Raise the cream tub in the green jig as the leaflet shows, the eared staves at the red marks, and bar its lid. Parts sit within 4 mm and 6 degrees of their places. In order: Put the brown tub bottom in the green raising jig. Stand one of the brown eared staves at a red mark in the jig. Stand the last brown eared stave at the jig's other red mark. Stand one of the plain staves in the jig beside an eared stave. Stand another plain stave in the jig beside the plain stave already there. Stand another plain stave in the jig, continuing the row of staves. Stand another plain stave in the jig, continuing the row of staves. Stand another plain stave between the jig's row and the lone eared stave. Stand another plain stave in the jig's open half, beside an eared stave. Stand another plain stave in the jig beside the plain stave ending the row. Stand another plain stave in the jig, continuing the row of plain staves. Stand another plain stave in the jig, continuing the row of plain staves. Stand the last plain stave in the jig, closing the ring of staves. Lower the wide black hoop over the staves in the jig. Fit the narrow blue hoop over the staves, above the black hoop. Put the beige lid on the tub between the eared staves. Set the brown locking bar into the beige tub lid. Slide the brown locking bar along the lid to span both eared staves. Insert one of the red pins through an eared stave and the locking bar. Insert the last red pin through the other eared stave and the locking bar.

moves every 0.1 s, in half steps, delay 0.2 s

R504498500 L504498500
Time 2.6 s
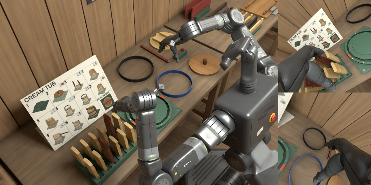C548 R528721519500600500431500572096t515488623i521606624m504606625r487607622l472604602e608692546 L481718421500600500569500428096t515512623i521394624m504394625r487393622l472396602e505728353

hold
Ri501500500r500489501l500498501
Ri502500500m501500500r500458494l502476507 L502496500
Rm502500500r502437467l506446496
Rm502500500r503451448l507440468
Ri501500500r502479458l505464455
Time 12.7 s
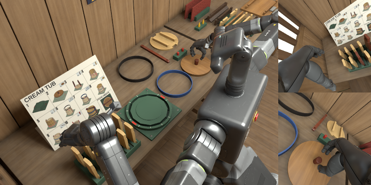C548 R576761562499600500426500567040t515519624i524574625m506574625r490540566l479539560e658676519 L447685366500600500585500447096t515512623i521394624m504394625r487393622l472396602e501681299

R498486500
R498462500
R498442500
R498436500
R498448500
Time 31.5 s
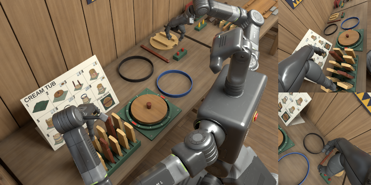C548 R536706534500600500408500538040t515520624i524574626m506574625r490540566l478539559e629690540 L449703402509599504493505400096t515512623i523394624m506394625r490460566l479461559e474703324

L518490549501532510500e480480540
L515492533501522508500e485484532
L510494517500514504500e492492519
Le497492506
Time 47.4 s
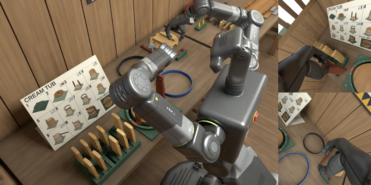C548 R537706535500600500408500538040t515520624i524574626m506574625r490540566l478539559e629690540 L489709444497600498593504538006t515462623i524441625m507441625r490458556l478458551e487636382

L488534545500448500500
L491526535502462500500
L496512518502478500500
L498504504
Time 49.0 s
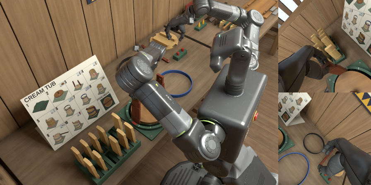C548 R536706535500600500408500538040t515520624i524574626m506574625r490540566l478539559e629689540 L487724456496600496568506573006t515462623i524441625m507441625r490458556l478458551e489647408

L498522498t501487496i499506498m499508497
L498520498t500496499i500502500m500503499
L500508498t500501500i500499500m500499500
Li500499500
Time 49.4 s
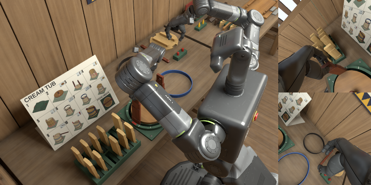C548 R536706535500600500408500538040t515520624i524574626m506574625r490540566l478539559e629689540 L486727456497600496568506573007t515463624i524441625m506441625r490458556l478458551e488648408

Lt500501500i500498500m500498500
Lt500502500i500498500m500497500
Lt500507500i500494500m500494500r500501501l500501501
Lt500509500i500493500m500493500r500503503l500500503
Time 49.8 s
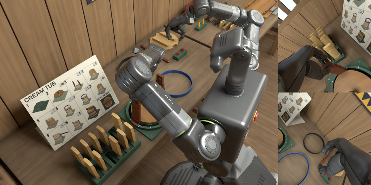C548 R537706535500600500408500538040t515520624i524574626m506574625r490540566l478539559e629689540 L486728456496600496568506573011t515465624i524439625m507439625r490458556l478458551e488649408

Li500495500r500502506l500501504
hold
L500494498r500500503l501503504
L500470498500502500500r500500502l501502503e512482495
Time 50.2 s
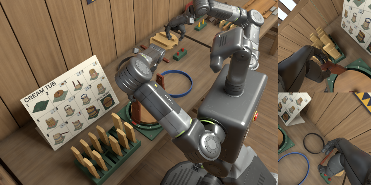C548 R536706535500600500408500538040t515520624i524574626m506574625r490540566l478539559e629689540 L486728456496600496568506573026t515473624i524432625m507432625r490460561l478459555e488649409

L498444496500506500500r500500502l501501503
L495444492500520500500r500500502
L491464487500538500500r500500502
L487486485500554500500r500500502l500500501
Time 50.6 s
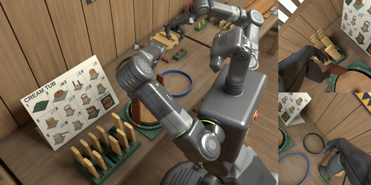C548 R536706535500600500408500538040t515520624i524574626m506574625r490540566l478539559e629689540 L486721456496600496570505571027t515474624i524432625m507432625r490460564l479461558e489646407

L482496484500562500500
L482502484500564500500
L482502484500566500500e476494436
L482502484502566500500e476498432
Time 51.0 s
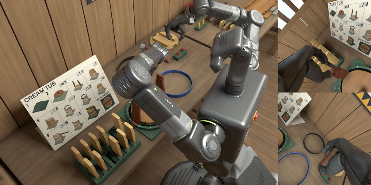C548 R536706534500600500407500538040t515520624i524574626m506574625r490540566l478539559e629689540 L483719454495600497590506543027t515474624i524432625m507432625r490460566l479461560e487643398

L484502483502564500500e473504426
L482504484500564500500e471510422
L482506484500566500500e470518418
L482506484500566500500e470524414
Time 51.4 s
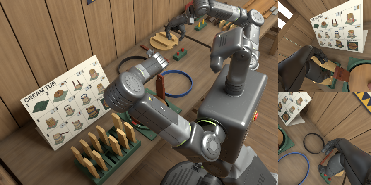C548 R537706535500600500408500538040t515520624i524574626m506574625r490540566l478539559e629689540 L480720451495600500600505500027t515474624i524432625m507432625r490460566l479461560e481642385

L482508482500566498500e472532410
L482506482500564498500
L482506484500564498500
L482506484502564500500
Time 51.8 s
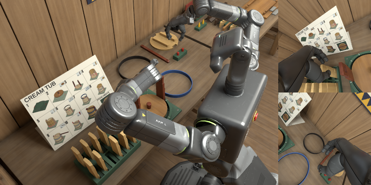C548 R536706534500600500408500538040t515520624i524574626m506574625r490540566l478539559e629689540 L477721449496600501590504458027t515474624i524432625m507432625r490460566l479461560e476647369

L482508484502566500500e488548415
L482508484500566500500e493544422
L480506484500566500500e498540434
L480506484500566500500
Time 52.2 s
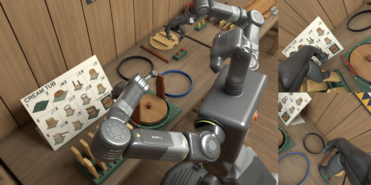C548 R537706535500600500408500538040t515520624i524574626m506574625r490540566l478539559e630690540 L474723446497600503564504423027t515474624i524432625m507432625r490460566l479461560e472655352

L480508484500566500500
L481508486500566500500
L481510486500566500500
L483510486500566500500
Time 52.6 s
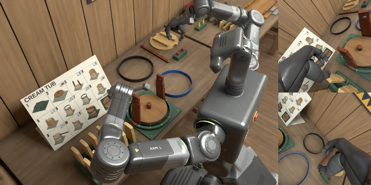C548 R537706534500600500408500538040t515520624i524574626m506574625r490540566l478539559e630689540 L470724443499600503526504404027t515474624i524432625m507432625r490460566l479461560e472663341

L482510484500568500500
L482510484500568500500
L483510486500566500500
L483512486500566500500e483530530
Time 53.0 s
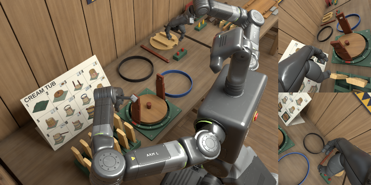C548 R536706534500600500408500538040t515520624i524574626m506574625r490540566l478539559e630689540 L467726441501600503483503402027t515474624i524432625m507432625r490460566l479461560e469673339

L483514488500564500500e483522536
L487522487500554500500e485520534
L491526491500540500500e489516529
L495520492500522500500e493512517
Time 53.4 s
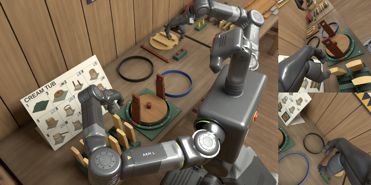C548 R536706534500600500408500538040t515520624i524574626m506574625r490540566l478539559e630690540 L463729438502600503444504417027t515474624i524432625m507432625r490460566l479461560e466679343

L498508496
hold
hold
hold
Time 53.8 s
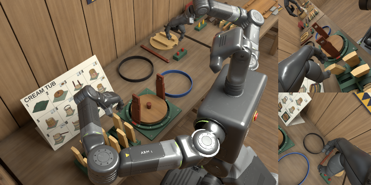C548 R536706534500600500408500538040t515520624i524574626m506574625r490540566l478539559e630689540 L462732437503600503433504426027t515474624i524432625m507432625r490460566l479461560e464682347

L502516498
L502532498498502502500
L500544498
L500540498t500499500i500502500m500502500
L500528498t500494500i500508500m500508500
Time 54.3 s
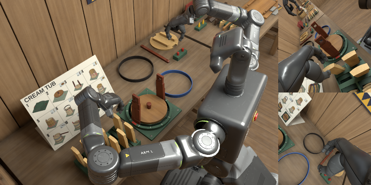C548 R536706534500600500408500538040t515520624i524574626m506574625r490540566l478539559e630689540 L463735437502600502433503426027t515474624i524432625m507432625r490460566l479461560e464683347

Lt500499500i500501500m500501500
Lt501488497i499505498m499505498r500499498l500499498
Lt500499501i500504500m500504500r500499500l500499500
Lt500500501i500503501m500504501r500500501l500500501
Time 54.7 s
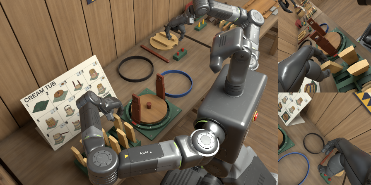C548 R536706534500600500408500538040t515520624i524574626m506574625r490540566l478539559e630689540 L462741437502600502432503426019t515471624i524437625m507436625r490460566l479461560e464686347

Lt499506502i500496501m500503501
Lt501490497i499504498m500504498r500500499l500500499
Lt502477492i498511496m499510495r500500497l501500497
Lt499500500i500502500m500500501r499500500l501500500
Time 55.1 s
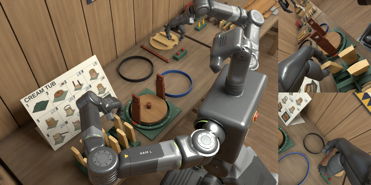C548 R536706534500600500408500538040t515520624i524574626m506574625r490540566l478539559e630689540 L462741437502600502432503426015t515470624i524438626m506440625r490460566l478461560e464686347

Lt500492498i500502500m500506498r499500500l501500500
Lt502480493i499508497m499512495r500499498l500499498
L500494498t503475490i498510496m499513493r500500497l500500497
L502474498t502478491i499509496m499512494r500500497l500500497
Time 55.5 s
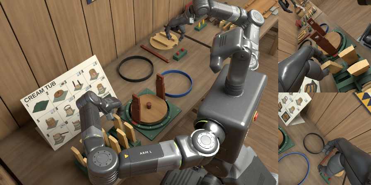C548 R536706534500600500408500538040t515520624i524574626m506574625r490540566l478539559e630689540 L462741437502600502432503426011t515467624i523440625m506441625r490460565l479461559e464686347

L502452500t502479492i499509497r500500497l501500498
L502438504500498500500t502481493i499508497l501499498e504470500
L503438514500496500500t501482494i499508498m500511495r500499497l500499498e501468508
L508444545500490500500t501483494i499507498l500500498e497466536
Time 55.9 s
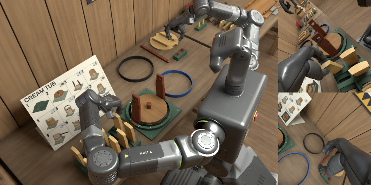C548 R536706534500600500408500538040t515520624i524574626m506574625r490540566l478539559e630689540 L462737437502600502432503426009t515465624i523441624m506442625r490460561l479460555e464684347

L517450579500484500500t501484495m500510496r500499497l500500498e493470559
L530458610502478500500t501485495i499506498m499509496l500499498e493466581
L545468622502474500500t500487495i499505498r500499498e498464589
L562480625502470500500t500488496m499508496e504460590
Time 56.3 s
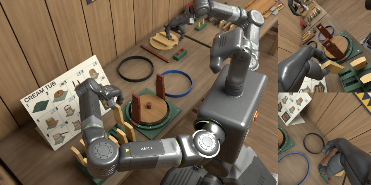C548 R536706534500600500408500538040t515520624i524574626m506574625r490540566l478539559e630689540 L464727445502600502437503422009t516466624i523441625m507442625r490459558l479460553e464678353

L573490620502470500500t500489496r499499499e511460593
L585502613502470500500t500488496e519456593
L594512604502470502500t500486495m499509496e529448594
L603522593502470502500t501485495i499506498r500499500e539442595
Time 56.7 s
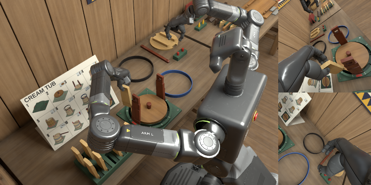C548 R536706535500600500408500538040t515520624i524574626m506574625r490540566l478539559e629690540 L474722469502600502452503412010t515466624i523441625m506442625r490458556l478459551e464671371

L610530584504472500500t501484495e551438598
L600532565504476500500
L585532548502480500500
L548518524502488500500t500485495e536472547
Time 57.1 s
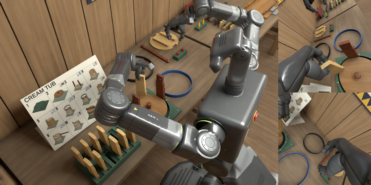C548 R536706535500600500408500538040t515520624i524574626m506574625r490540566l478539559e629689540 L493726488501600503470503405009t515466624i523441625m506442625r490457556l478458551e471661389

L521508508e514492521
Le500500502
Lt500486495
hold
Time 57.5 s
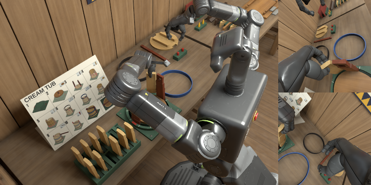C548 R537706535500600500408500538040t515520624i524574626m506574625r490540566l478539559e629689540 L504731495501600504479504402009t515466624i523441625m506442625r490457556l478458551e479654400

L504500496500504502500t500487496i500505498
L509504493500512502500
L509510489500514500500
L505518489
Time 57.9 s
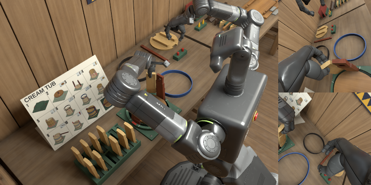C548 R536706535500600500408500538040t515520624i524574626m506574625r490540566l478539559e629689540 L504731495501600504478504403010t515466624i523441625m506442625r490457556l478458551e478654400

L501524492500504500500
L502526496
L502520498
hold
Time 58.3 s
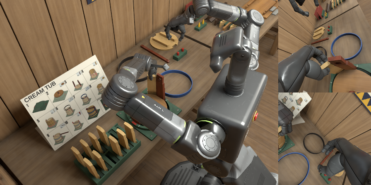C548 R536706535500600500408500538040t515520624i524574626m506574625r490540566l478539559e629689540 L505734494501600504472504404010t515466624i524441624m506442625r490457556l478458551e476658399

hold
hold
hold
hold
L500496498
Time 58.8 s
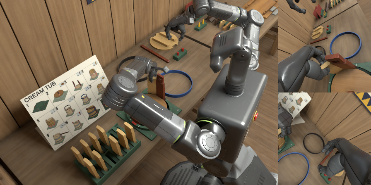C548 R536706535500600500408500538040t515520624i524574626m506574625r490540566l478539559e629689540 L506737494501600504471504404010t515466624i524441624m506442625r490457556l478458551e476659400

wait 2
L500510496498498500500
L500522496t500490497i499504499m500507497
L502520498t500496499i500501500m500502499e497514506
Lt500501500i500499500m500499500e498508504
Lt500501500i500499500m500499500
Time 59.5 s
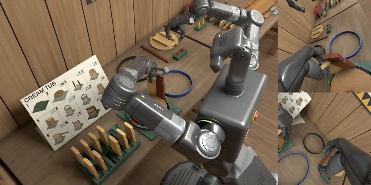C548 R536706535500600500408500538040t515520624i524574626m506574625r490540566l478539559e629689540 L505739494500600503472503404010t515466624i524441624m506442625r490457556l478458551e476659401

L500500496t500502500i500498500m500498500
Lt500502500i500497500m500498500
Lt500505500i500494500m500493500r500501501l500501501
Lt500506500i500494500m500492500r500500503l500501504
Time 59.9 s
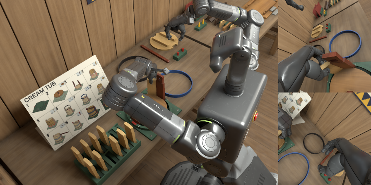C548 R536706535500600500408500538040t515520624i524574626m506574625r490540566l478539559e629689540 L506740494500600503472503404014t515468624i524439625m506440625r490457556l478458551e476661401

Li500496501r500501504l500501503
Lr500501503l501501505
L500492498r500503504l501501504
L500468498r500502504l501501504
